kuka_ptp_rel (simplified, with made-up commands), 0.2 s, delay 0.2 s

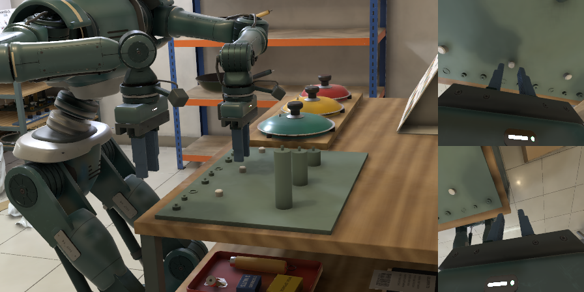R joints 76 87 -75 119 -91 91 -146, 351 -395 112, 0 -1 -100, -3 -100 1, 30. L joints 81 -1 -90 80 -99 88 -98, 422 -92 51, 0 0 -100, 1 -100 0, 30. Torso joints 323. Base. Camera 880 -1374 461, -36 89 -28, 93 35 -6

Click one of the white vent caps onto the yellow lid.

L: PTP_REL {A1 -0.13, A2 0.09, A3 -0.11, A4 0.05, A5 -0.11, A6 -0.14, A7 -0.01}
